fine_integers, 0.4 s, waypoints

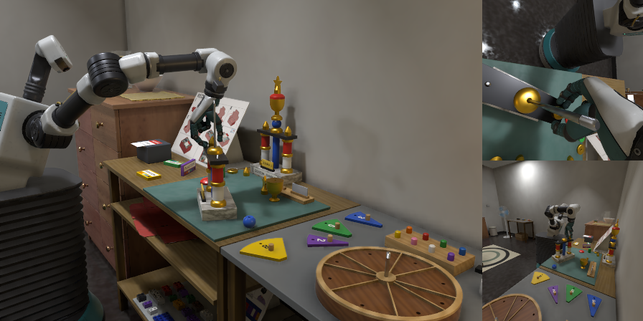R 425 -588 924, 34 -13 -93, -65 68 -34, 31, tips 15 24 124, 24 70 125, 7 70 125, -9 40 66, -21 39 60. Base. Camera -404 -1550 1210, 68 69 -27, 71 -70 0
42505,-58756,92433,-11005,26260,-3754,3106,1530,2389,12425,2395,7017,12509,663,6973,12513,-948,4000,6582,-2140,3873,5964,0,0,0

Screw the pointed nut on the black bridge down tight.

42485,-58820,92446,-12536,25437,-3474,2965,1523,2595,12425,2324,6839,12516,665,6725,12511,-950,4005,6595,-2122,3866,5959,0,-1,0
